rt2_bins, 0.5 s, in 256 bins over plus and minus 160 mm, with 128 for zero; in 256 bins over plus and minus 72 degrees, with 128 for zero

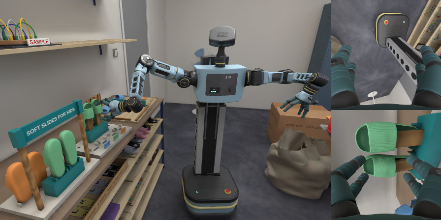R 309 -721 194, -32 -91 -25, 11 23 -97, 68, tips 19 -42 131, 19 42 131, -19 42 131, -19 -42 131. L 242 413 138, -14 -37 -92, 6 -93 36, 112, tips 19 66 131, 19 -66 131, -19 -66 131, -19 66 131. Base. Camera 1332 -368 594, -93 0 -37, 1 100 -2

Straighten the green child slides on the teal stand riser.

0 109 135 132 129 127 127 100 128 128 128 128 128 128 128 128 128 128 128 128 128 128 128 128 128 128 0 128 128 128 128 128 128 128 128 128 128 128 128 128 128 128
